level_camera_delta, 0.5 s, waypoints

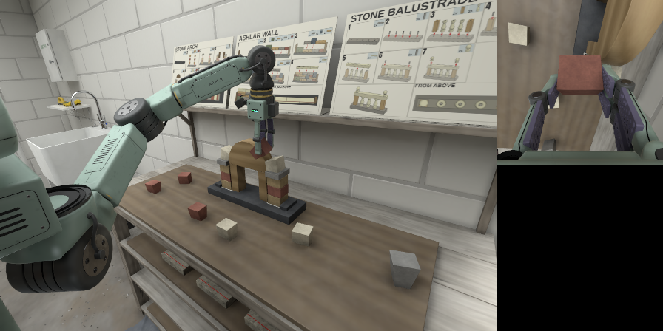R 29 224 727, -2 99 12, 48 -10 87, 49. Base. Camera 498, -2 37 93, 100 7 0

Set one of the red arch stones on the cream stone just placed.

R543510540498521515494 B500500500
